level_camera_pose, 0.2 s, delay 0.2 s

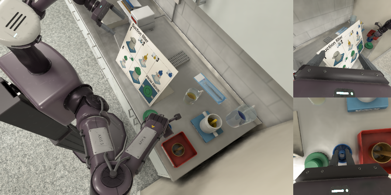R 143 855 219, 31 93 18, 51 0 -86, 21. L -128 588 693, 80 54 -28, -35 4 -93, 110. Base. Camera 900, 4 91 42, 100 -4 0
R536714305531593518551500414021 L468647423580554472465504407110 B500500500

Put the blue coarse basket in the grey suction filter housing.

R536710305531593518551500414000 L468647423580554472465505407110
